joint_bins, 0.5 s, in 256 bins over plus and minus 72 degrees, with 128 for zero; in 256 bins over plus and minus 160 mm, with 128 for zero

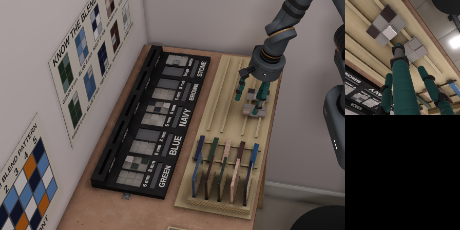R joints 89 -93 14 143 -33 12 135, 359 -165 60, 24 -8 -97, -93 26 -25, 70. Torso joints 748. Base. Camera 562 1156 1309, 3 -71 -70, -100 2 -6

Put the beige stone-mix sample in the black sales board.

142 115 140 121 114 124 143 139 128 128 128 128
